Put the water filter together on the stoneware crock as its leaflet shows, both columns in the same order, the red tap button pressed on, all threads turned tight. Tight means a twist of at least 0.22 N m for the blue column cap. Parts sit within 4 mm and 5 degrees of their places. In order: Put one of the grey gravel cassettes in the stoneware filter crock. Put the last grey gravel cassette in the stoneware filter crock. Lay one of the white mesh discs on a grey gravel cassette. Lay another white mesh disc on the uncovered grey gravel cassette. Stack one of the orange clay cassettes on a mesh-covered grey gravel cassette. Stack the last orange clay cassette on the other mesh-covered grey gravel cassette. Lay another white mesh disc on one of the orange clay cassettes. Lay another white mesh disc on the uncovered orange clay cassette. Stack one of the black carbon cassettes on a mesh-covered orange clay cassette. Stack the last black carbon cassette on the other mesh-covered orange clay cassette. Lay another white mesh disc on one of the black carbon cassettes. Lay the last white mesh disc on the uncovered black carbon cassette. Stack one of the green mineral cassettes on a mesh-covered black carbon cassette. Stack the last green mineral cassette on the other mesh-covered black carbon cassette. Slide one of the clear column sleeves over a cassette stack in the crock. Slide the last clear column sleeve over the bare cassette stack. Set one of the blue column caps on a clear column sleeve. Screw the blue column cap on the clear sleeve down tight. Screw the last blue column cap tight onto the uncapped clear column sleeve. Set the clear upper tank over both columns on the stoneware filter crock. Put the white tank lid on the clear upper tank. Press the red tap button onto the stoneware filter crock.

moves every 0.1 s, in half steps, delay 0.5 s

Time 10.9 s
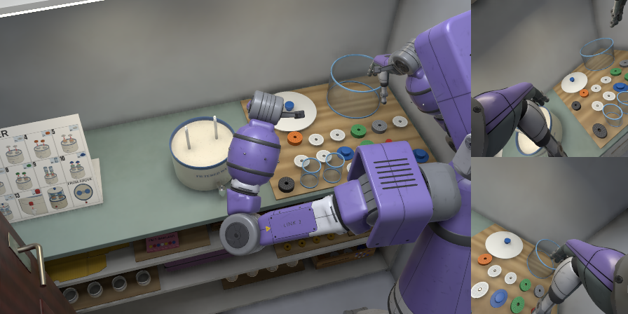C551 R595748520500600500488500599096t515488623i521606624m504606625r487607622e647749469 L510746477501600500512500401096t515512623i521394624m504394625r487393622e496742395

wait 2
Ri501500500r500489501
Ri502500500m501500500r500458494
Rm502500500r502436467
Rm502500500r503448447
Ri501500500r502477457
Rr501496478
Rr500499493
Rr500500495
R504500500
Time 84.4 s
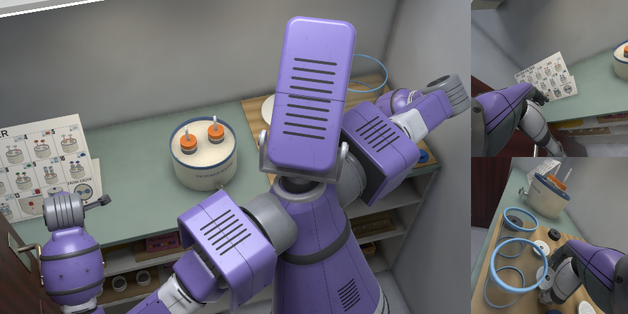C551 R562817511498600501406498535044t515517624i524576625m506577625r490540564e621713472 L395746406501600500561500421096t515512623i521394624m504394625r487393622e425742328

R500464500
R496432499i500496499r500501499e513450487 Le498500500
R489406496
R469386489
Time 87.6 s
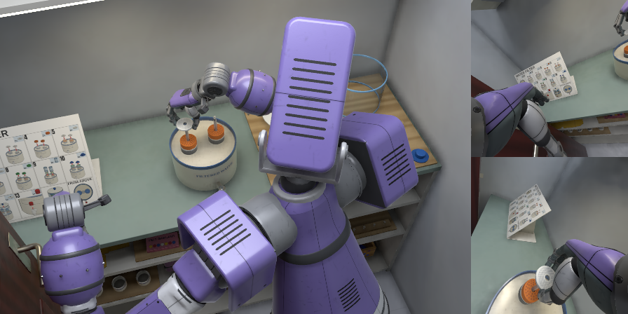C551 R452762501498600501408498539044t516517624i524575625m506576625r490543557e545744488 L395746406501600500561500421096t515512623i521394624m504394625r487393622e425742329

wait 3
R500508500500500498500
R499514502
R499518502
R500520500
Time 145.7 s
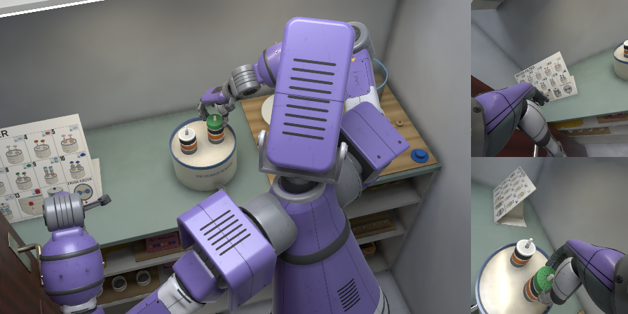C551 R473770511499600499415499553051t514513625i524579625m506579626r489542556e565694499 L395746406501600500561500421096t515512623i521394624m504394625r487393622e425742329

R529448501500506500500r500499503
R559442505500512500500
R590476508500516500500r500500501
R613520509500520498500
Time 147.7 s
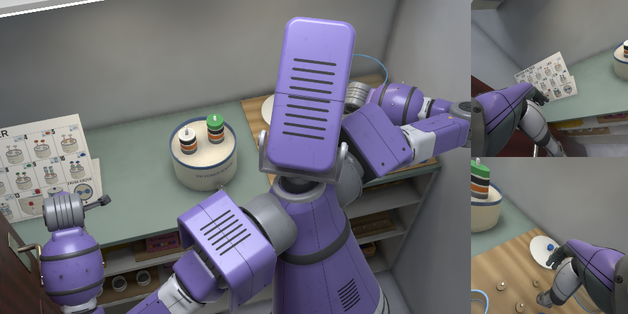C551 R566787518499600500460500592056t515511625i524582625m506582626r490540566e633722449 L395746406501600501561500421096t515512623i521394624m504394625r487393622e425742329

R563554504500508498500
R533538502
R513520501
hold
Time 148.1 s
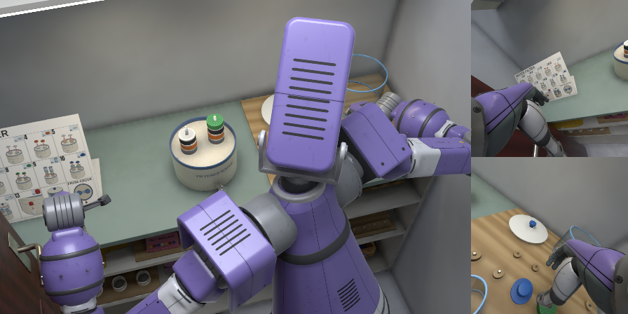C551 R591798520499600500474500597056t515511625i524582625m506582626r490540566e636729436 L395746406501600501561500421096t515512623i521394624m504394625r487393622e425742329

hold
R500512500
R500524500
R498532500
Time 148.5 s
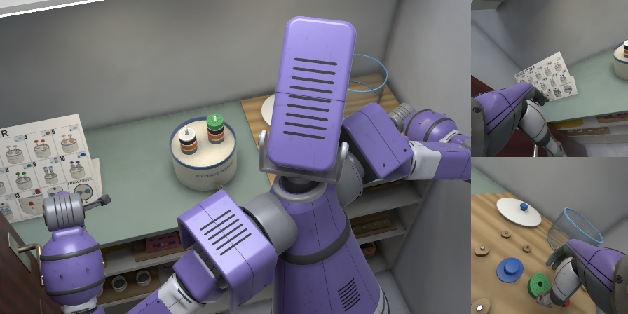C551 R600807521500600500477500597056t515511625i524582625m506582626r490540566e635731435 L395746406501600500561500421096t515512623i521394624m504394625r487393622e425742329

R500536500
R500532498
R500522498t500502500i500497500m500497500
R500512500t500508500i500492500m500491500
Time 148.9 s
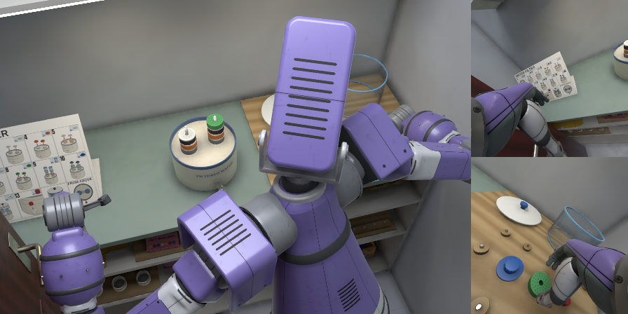C551 R600809521500600500477500597056t515511625i524582625m506582626r490540566e635732435 L395746406501600500561500421096t515512623i521394624m504394625r487393622e425742329

R500506500t500511500i500488500m500488500
Rt500507500i500497500m500496500
R500502500t500504499m500499499r500500499
Rt501512498i499498499m500497498r500500497
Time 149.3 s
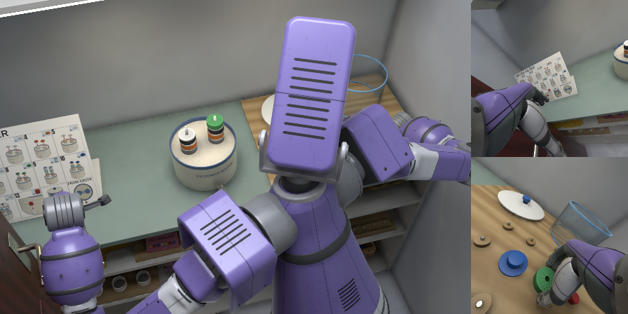C551 R600816521500600500477500597055t515511625i524581625m506582626r490540566e633735436 L395746406501600500561500421096t515512623i521394624m504394625r487393622e425742329

Rt501517497i499493499m500493498
R500498500m500492498r500500497
R500484500t501517497i499490499m500489498r500500497
R498462500
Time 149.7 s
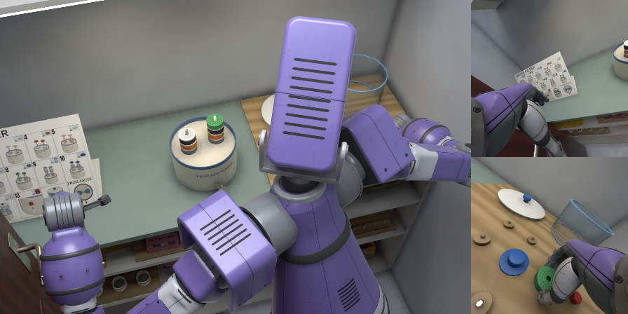C551 R600817521500600500477500597046t515516625i524576626m506576626r490540566e633735436 L395746406501600500561500421096t515512623i521394624m504394625r487393622e425742329

R489430498500498500500t501517497r500500497
R472406496500494500500r500501497
R445406492500490500500
R415416489500484500500r500501497e506476515
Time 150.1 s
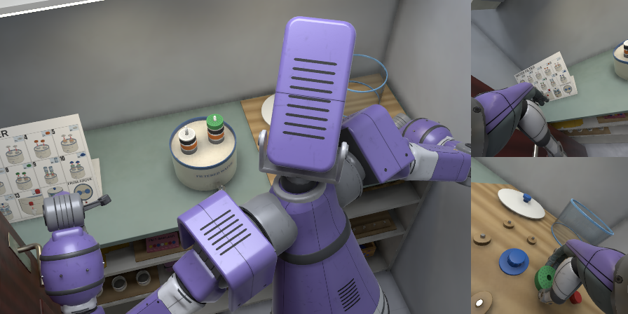C551 R600816521500600500477500597043t515518624i524575625m506576625r490540562e634735436 L395746406501600500561500421096t515512623i521394624m504394625r487393622e425742329

R394436488500478500500e498480537
R381450485500476500500e492484553
R377456485500476500500r500501499
R377462483498474500500
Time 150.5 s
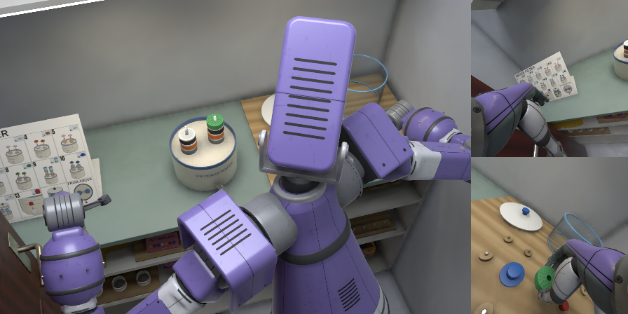C551 R594798520500600500473500596043t515517624i524574626m506576626r490541559e636729434 L395746406501600500561500421096t515512623i521394624m504394625r487393622e425742329

R379462483499474502500
R377460483500476502500
R379460483500476500500
R379460483500476500500
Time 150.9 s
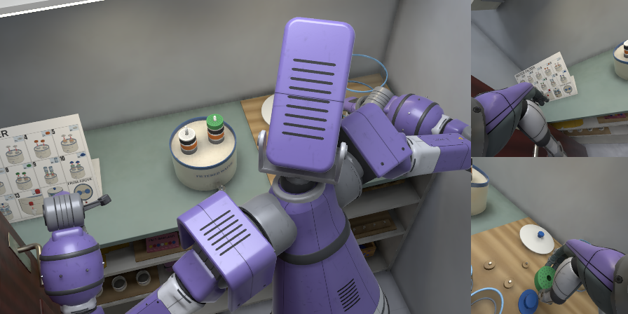C551 R569786517501600501458500591043t515517624i524574626m506576626r490542556e635725445 L395746406500600500561500421096t515512623i521394624m504394625r487393622e425742329

R377460483498476500500
R375460484499474502500e400410591
R377460483500474502500
R377462483500476502500
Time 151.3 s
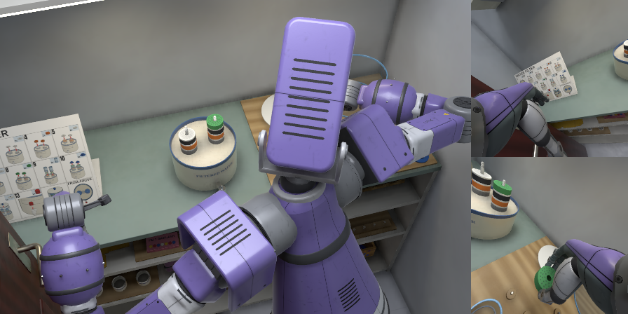C551 R543777513500600501441500581043t515517624i524574626m506576626r490542556e626716466 L395746406501600500561500421096t515512623i521394624m504394625r487393622e425742329

R377458484500476500500
R379460483500476500500
R375458484500474502500
R375460484500474502500e391466515
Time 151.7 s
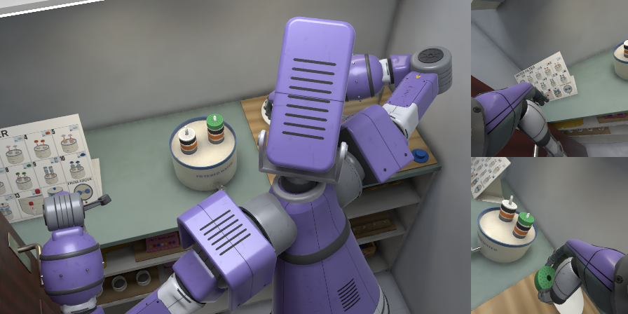C551 R516769509500600500427500569043t515517624i524574626m506576626r490542556e605697486 L395746406500600500561500421096t515512623i521394624m504394625r487393622e425742329

R377464485500476502500
R379472483500476502500
R394490486500480502500
R409508488500484502500e429548511
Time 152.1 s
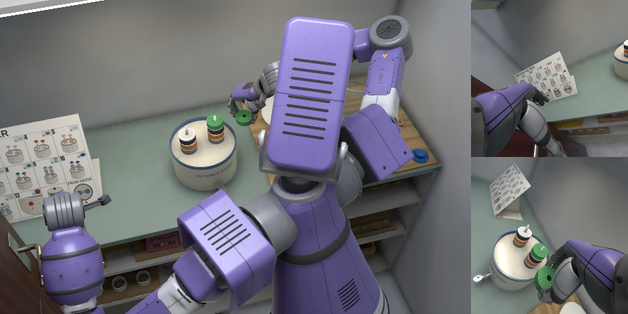C551 R489760506501600500416500554043t515517624i524574626m506576626r490542556e579683494 L395746406501600500561500421096t515512623i521394624m504394625r487393622e425742329

R428518492500490502500e458596522
R456528498500496502500e478608521
R480524503e493580512
Re501540506
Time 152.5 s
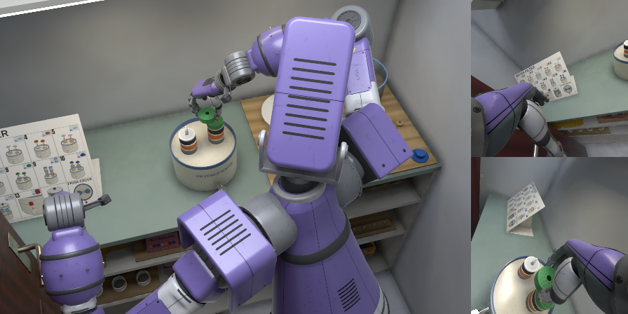C551 R464755502500600500408500539043t515517624i524574626m506576626r490542556e556679495 L395746406501600500561500421096t515512623i521394624m504394625r487393622e425742329

R500502500
hold
hold
hold
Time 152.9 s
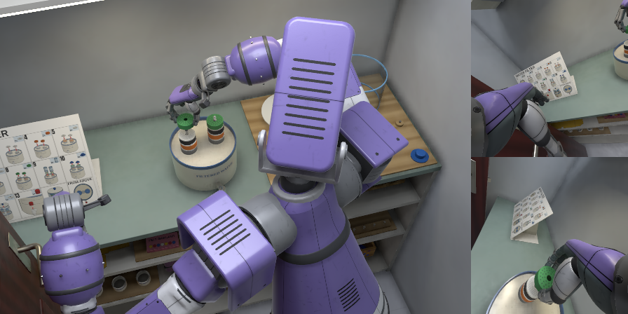C551 R453760501500600500406500535043t515517624i524574626m506576626r490542556e549698498 L395746406501600500561500421096t515512623i521394624m504394625r487393622e425742329

hold
hold
hold
R504500501 B500500501
R510500506t502518497r500501500 B500500504
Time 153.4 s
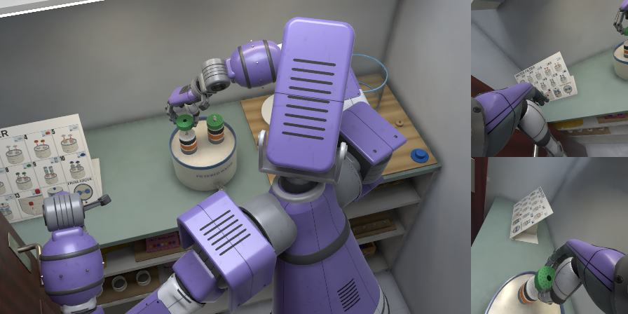C551 R452760501499600500406499535043t515517624i524574626m506576626r490542556e550700499 L395746406501600500561500421096t515512623i521394624m504394625r487393622e425742329

R517500510500504500500 B500500509
R522500515500506498500 B500500514
R526500517500508498500 B500500517
R528500517500508500500 B500500518
R528500517500506500500 B500500518
R525500516500504500500 B500500516
R518500511500504500500 B500500511
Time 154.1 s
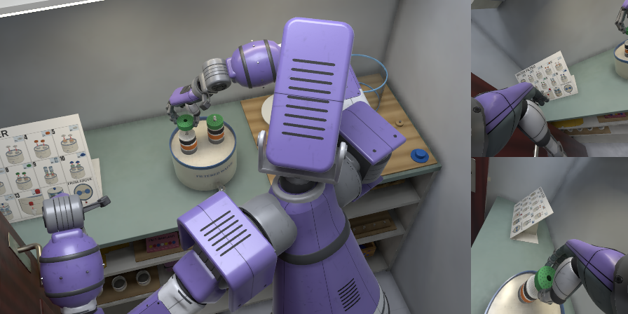C551 R453760501499600500406499535043t515517625i524574626m506576626r490543556e550699499 L395746404501600500562500422096t515512623i521394624m504394625r487393622e426742326

R509500507 B500500506
hold
hold
hold
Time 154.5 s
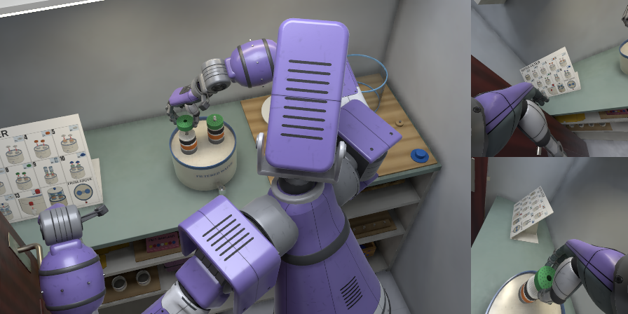C551 R453760501500600500406500534043t515517625i524574626m506576626r490543556e549699501 L394746396501600501566500425096t515512623i521394624m504394625r487393622e429742321

R500504502499500504500
R500510502499500506500e506500501
R500516502e502494500
R500518500e496494499
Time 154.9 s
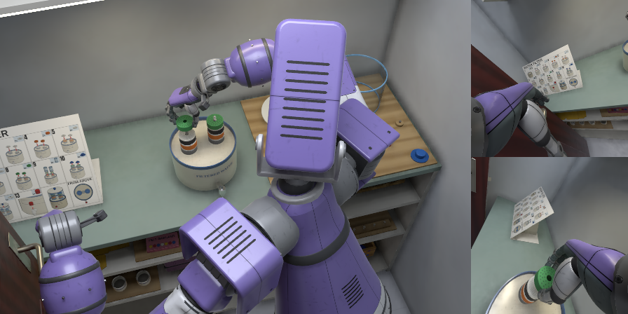C551 R453760501500600500406500534043t515517625i524574626m506576626r490543556e549699502 L394746394501600501568500426096t515512623i521394624m504394625r487393622e430742320

R500526500e494494499
R500536500e488494498
R500532500e490496497
R500520500t501514498i499494499m500493498e494496499
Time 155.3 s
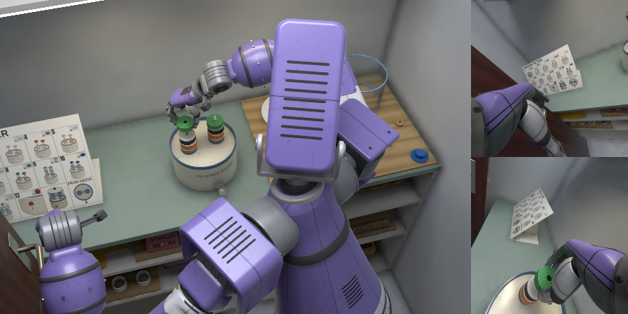C551 R453762501497600499406498534043t515517625i524574626m506576626r490543556e550699502 L394746394501600500568500426096t515512623i521394624m504394625r487393622e430742320

R500516500t500505500i500498500m500498500e494496499
R500508500t500499500i500501500m500501500e496492499
Rt500499500i500502500m500501500e498492498
Rt500498500i500502500m500502500
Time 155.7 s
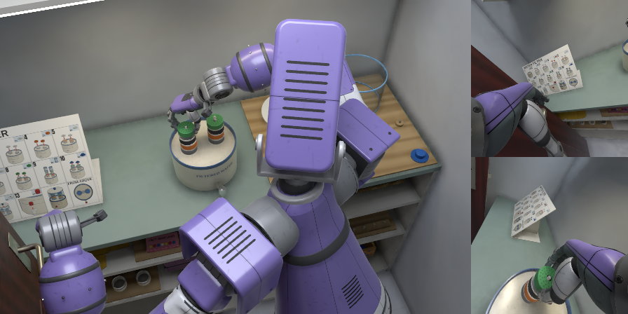C551 R452768501497600500406497534043t516517625i524574626m506575626r490543556e548698501 L394746394500600501568500426096t515512623i521394624m504394625r487393622e430742320

Rt500498500i500503500m500502500
Rt500495500i500506500m500505500r500499501
Rt500497500r500498505
Rr500497507
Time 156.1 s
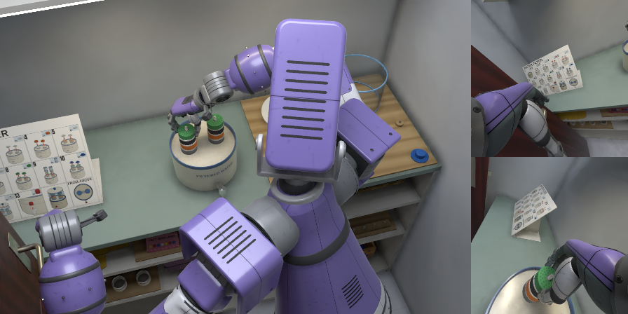C551 R452770501497600500406497534046t516515625i524576626m506577626r490543556e547696501 L394746394501600500568500426096t515512623i521394624m504394625r487393622e430742320

Rr500498507
R498500498r500499505
hold
hold
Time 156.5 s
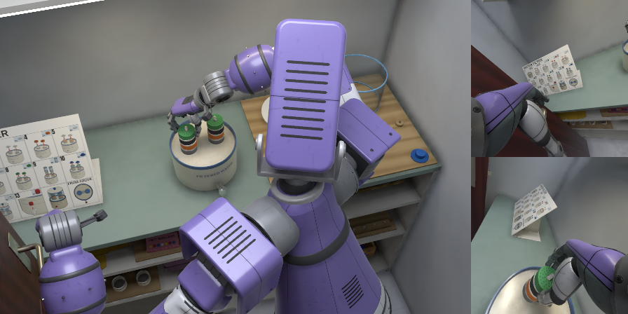C551 R452770501497600500406497534055t515512625i524581626m506581626r490542558e547696501 L394746394501600500568500426096t515512623i521394624m504394625r487393622e430742320

Rr500500501
hold
R500494500
R500482500
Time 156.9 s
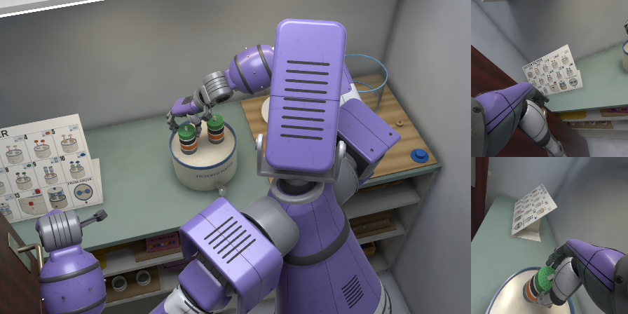C551 R452770501497600500406497534056t515511625i524582626m506582626r490540565e547696501 L394746394501600500568500426096t515512623i521394624m504394625r487393622e430742320

R500462500t500495500i500506500m500506500
R500442500
R500428500
R500424500
R500436500
R500456500
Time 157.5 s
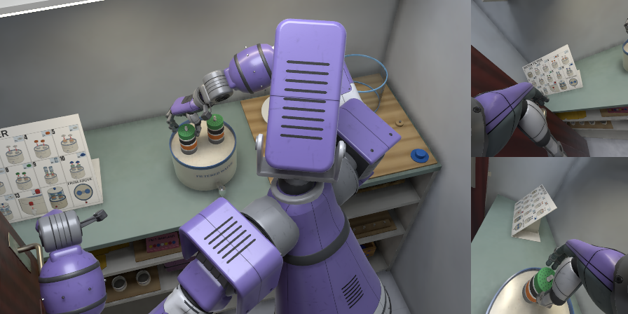C551 R452768501497600499406498534056t515511625i524582626m506582626r490540566e547694501 L394746394501600500568500426096t515512623i521394624m504394625r487393622e430742320

R500476500
hold
R500498500
hold
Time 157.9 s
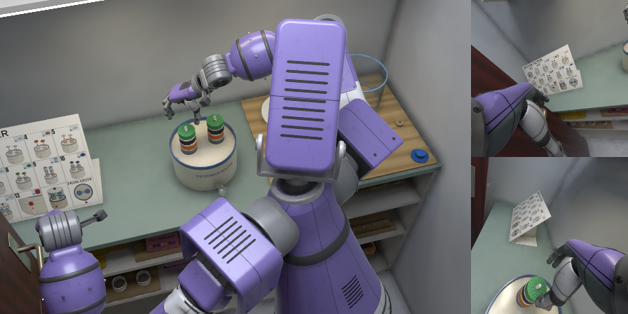C551 R452752501497600500406497534066t515507625i524588626m506588626r490540566e550686499 L394746394501600501568500426096t515512623i521394624m504394625r487393622e430742320

hold
hold
R507502507
R518502516502502500500e519512505
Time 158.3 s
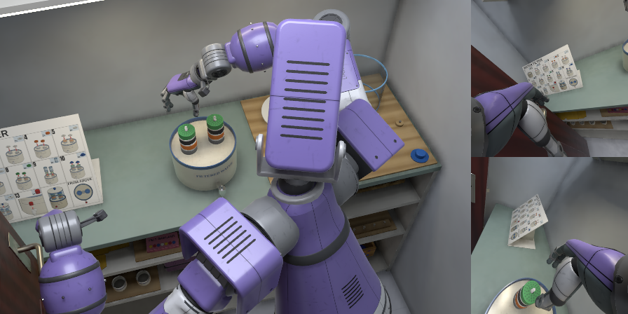C551 R452748501497600500406497534066t515506625i524588626m506588626r490540566e550684499 L394746394501600500568500426096t515512623i521394624m504394625r487393622e430742320

R532502526504502497500e531510506
R547506536504504497500
R561506546505504495500
R574508552507504495500
R584510553507506493500e570514498
R598516553507506493500e582520494
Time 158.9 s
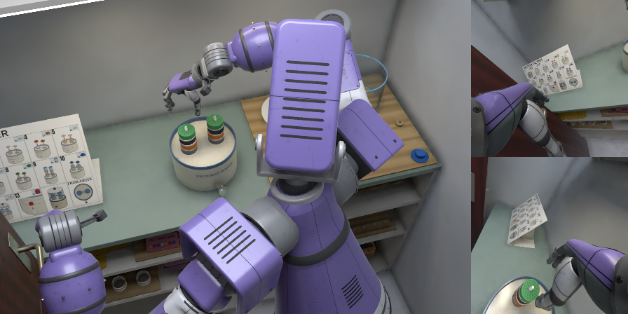C551 R455748503497600500406497535066t515506625i524588626m506588626r490540566e554686500 L394746394501600501568500426096t515512623i521394624m504394625r487393622e430742320

R610520549505506491500e591526489
R619526542505506491500
R622524535503506492500
R625532525501506492500
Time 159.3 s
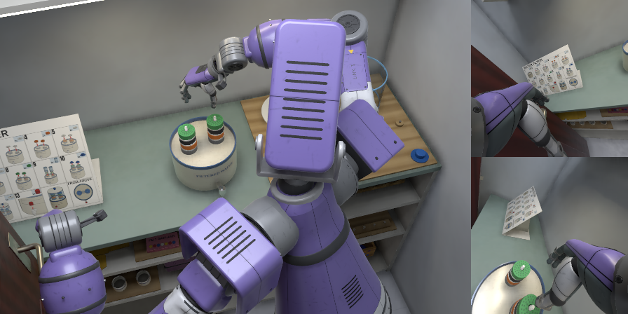C551 R467749512500600504407498537066t515506625i524588626m506588626r490540566e563686500 L394746394501600501568500426096t515512623i521394624m504394625r487393622e430742320

R623538511501506492500
R621542499499504492500
R615544486497502494500
R606548475497502496500
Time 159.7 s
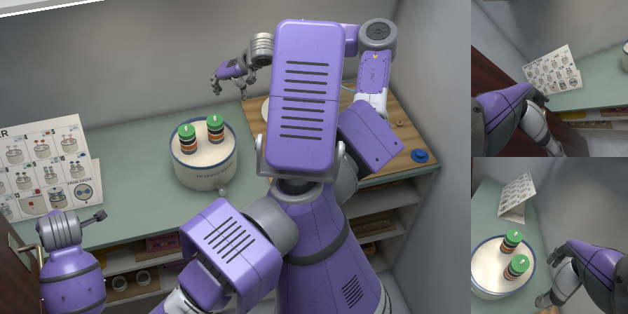C551 R494754524506599509409502542067t515506625i524588626m506588626r490540566e588694496 L394746394501600501568500426096t515512623i521394624m504394625r487393622e430742320

R596552462495500497500
R582550454494500499500
R567548448494500501500
R554546442494498503500e539564418
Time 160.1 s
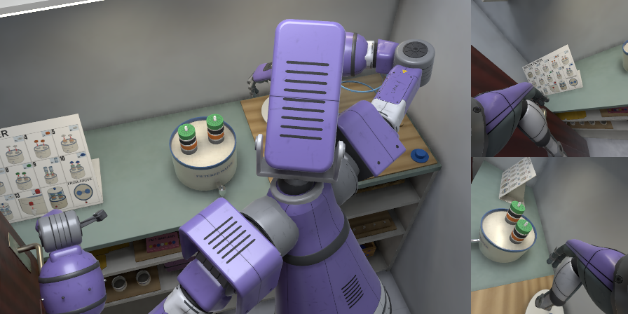C551 R521762525512599508411507545067t515506625i524588626m506588626r490540566e609706484 L394746394501600501568500426096t515512623i521394624m504394625r487393622e430742320

R542542440495496505500e528570415
R530538439495496505500e519568419
R520536443495496507500e509560424
R511530446495496507500e506554428
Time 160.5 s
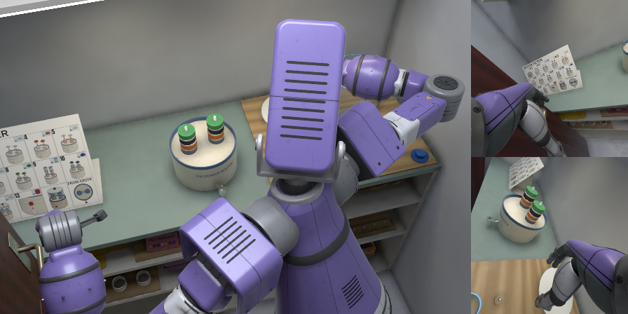C551 R540773516512599506411508545067t515506625i524588626m506588626r490540566e623720467 L394746394501600501568500426096t515512623i521394624m504394625r487393622e430742320

R503522451497496507500e499546437
R500520456497498507500e494540444
R497516462499498506500e493534450
R496510470499498506500e492528461
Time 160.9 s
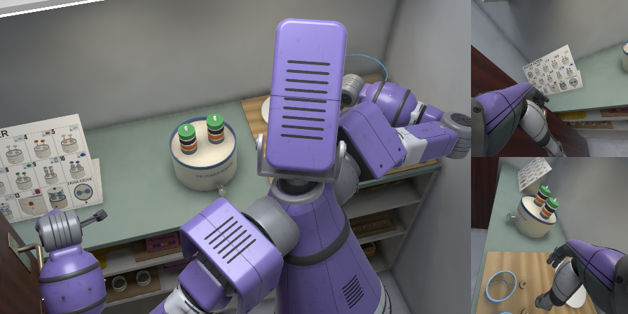C551 R548781505509600503410507543067t515506625i524588626m506588626r490540566e627731453 L394746394501600501568500426096t515512623i521394624m504394625r487393622e430742320

R495508478499498504500e494520473
R496504484e495512482
R499502492e499506490
hold
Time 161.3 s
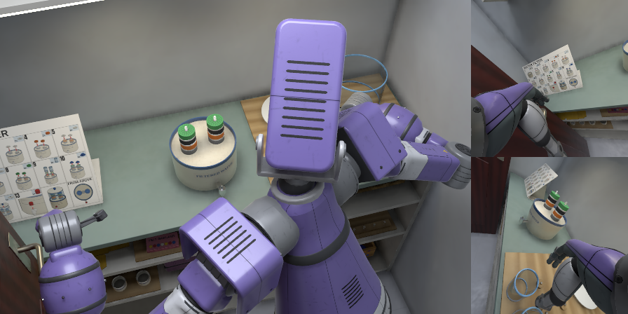C551 R549787493503600500409502540067t515506625i524588626m506588626r490540566e627743436 L394746394501600501568500426096t515512623i521394624m504394625r487393622e430742320

hold
hold
hold
R500512500500500502500
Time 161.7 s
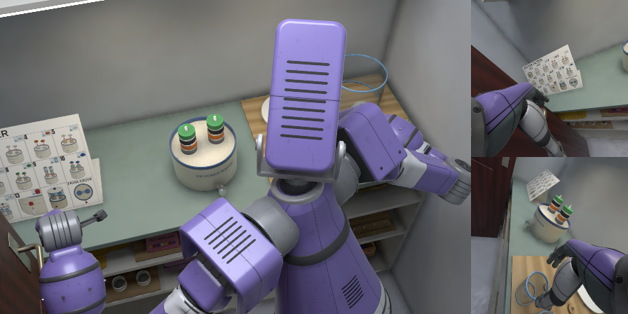C551 R548788488500600500408500539067t515506625i524588626m506588626r490540566e626746432 L394746394500600501568500426096t515512623i521394624m504394625r487393622e430742320

R500524500
R500536500
R500542500
R500542500
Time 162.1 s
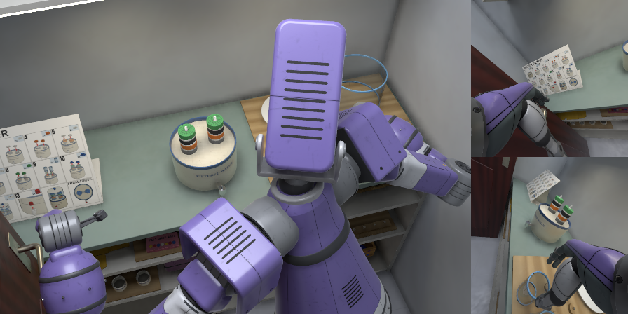C551 R548789488501600500408500539067t515506625i524588626m506588626r490540566e626747432 L394746394501600501568500426096t515512623i521394624m504394625r487393622e430742320

R500538500
R500532500
R500524500t500502500i500499500m500497500
R500514500t500508500i500493500m500491500
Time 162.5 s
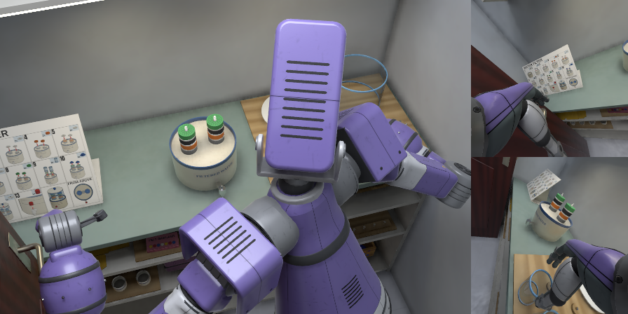C551 R548795488500600500408500539067t515506625i524588626m506588626r490540566e625748430 L394746394501600500568500426096t515512623i521394624m504394625r487393622e430742320

Rt500511500i500489500m500488500
R500502500t500510500i500489500m500493500
Rt500500499i500501499m500499499
Rt500507499i499501499m500497498r500500498
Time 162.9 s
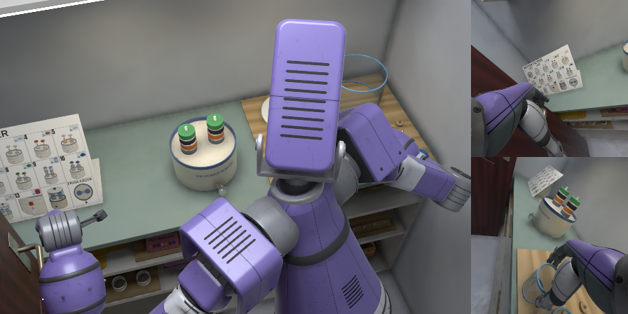C551 R548802488500600500408500539066t515506625i524588626m506588626r490540566e624750429 L394746394501600500568500426096t515512623i521394624m504394625r487393622e430742320

Rt500513498i499498499m500494498r500500497
R500498500t500514499i499495500
R500482500t501515499i499492500m500490499r500500497
R496464503r500500497
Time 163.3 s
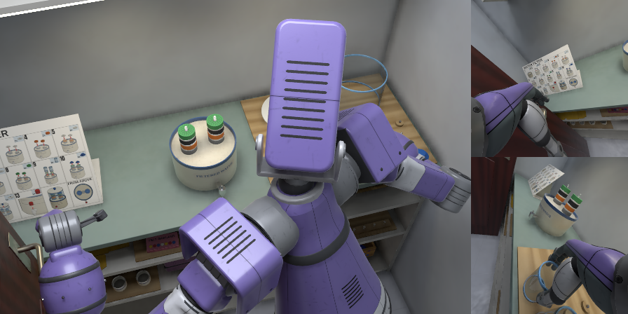C551 R548804488500600500408500539055t515511624i524582625m506581625r490540566e623750429 L394746394501600500568500426096t515512623i521394624m504394625r487393622e430742320

R477442509
R454428519r500500497
R433426528
R422432533t500516498r500501497
R418434534
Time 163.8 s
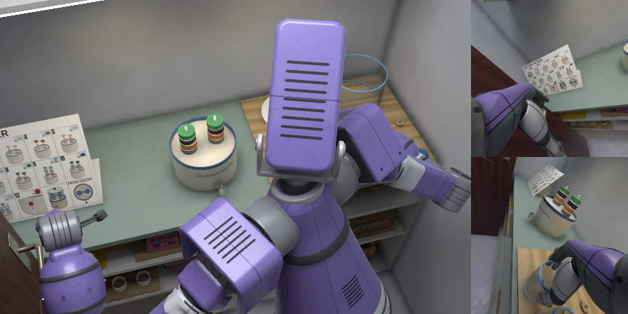C551 R548800488500600500408499539053t516512625i524581625m506580626r490540562e624749430 L394746394501600501568500426096t515512623i521394624m504394625r487393622e430742320

R418434532
R418434532498498502500r500501499e446460615
R417434530e444448607
R423438525500500502500e442448591
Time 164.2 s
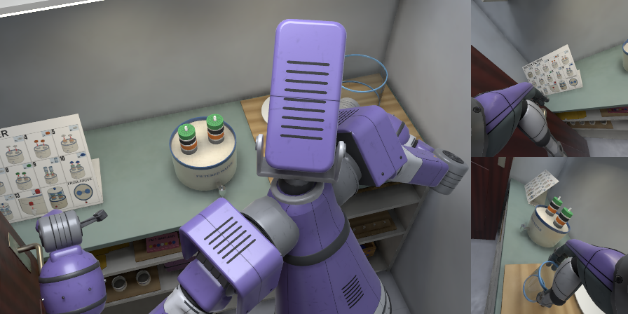C551 R535785494500600500408500539053t516512625i523580625m506580626r490540558e620749449 L394746394501600500568500426096t515512623i521394624m504394625r487393622e430742320

R432448518r500501499e437480566
R429444514
R421440511
R413432510
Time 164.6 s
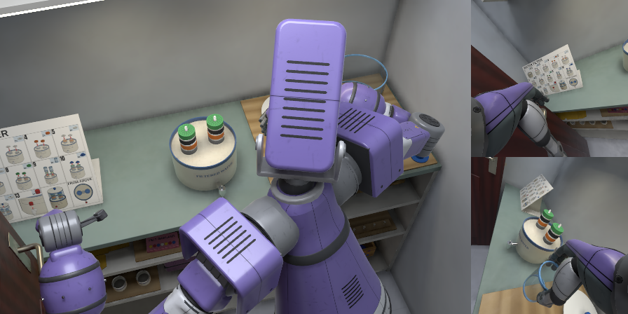C551 R516770501500600500408500539053t515512625i523580625m506580626r490542557e609739474 L394746394500600500568500426096t515512623i521394624m504394625r487393622e430742320

R410432507
R409430501
R409430497
R410432493
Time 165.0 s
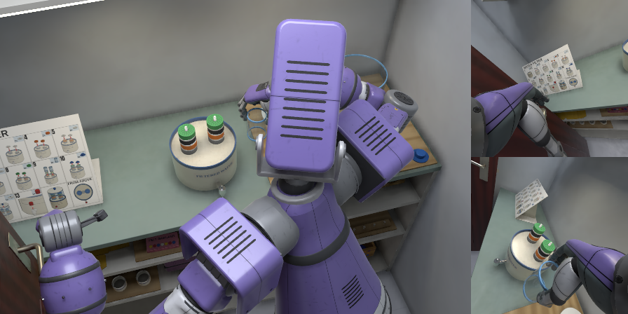C551 R501758504500600499408500539053t515512625i523580625m506580626r490543556e592740487 L394746394500600500568500426096t515512623i521394624m504394625r487393622e430742320

R410434491
R408444489
R403466487
R413506488
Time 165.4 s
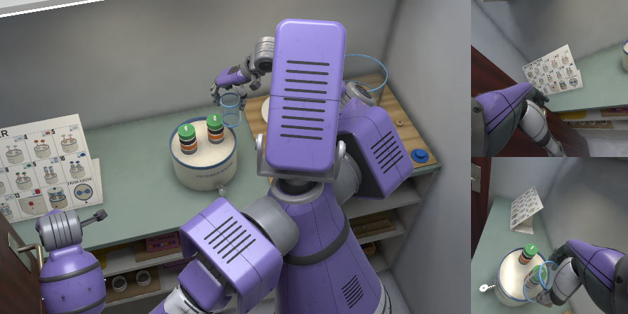C551 R481743505500600499408500539053t515512625i523580625m506580626r490543556e565738496 L394746394500600500568500426096t515512623i521394624m504394625r487393622e430742320

R440554492
R469580498
R490568501
R500542500
